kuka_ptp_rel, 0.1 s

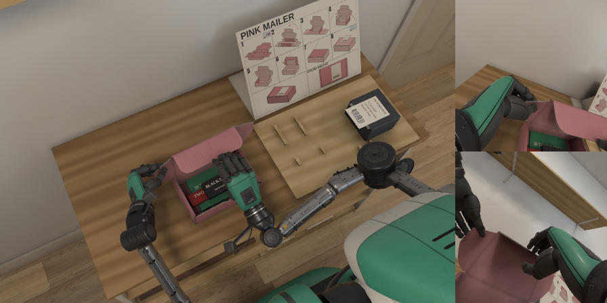R joints 73 1 -102 96 -41 -97 97, 505 161 983, 93 8 -36, 36 3 93, 31, tips 15 23 124, 21 70 125, 3 68 125, -12 71 122, -27 73 110. L joints 18 26 18 109 58 -66 41, 573 299 972, 37 -78 -51, -91 -42 -1, 0, tips 15 -40 124, 21 -52 126, 5 -54 125, -12 -58 121, -27 -49 110. Torso joints 228. Base. Camera 90 361 2004, 39 -21 -90, -45 -89 1

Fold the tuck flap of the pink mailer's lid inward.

R: PTP_REL {A1 0.13, A2 0.84, A3 1.62, A4 3.08, A5 1.95, A6 -0.90, A7 -1.60}
R: GRIP(31.1)
L: PTP_REL {A1 0.08, A2 0.04, A3 0.00, A4 0.06, A5 -0.02, A6 -0.07, A7 0.09}
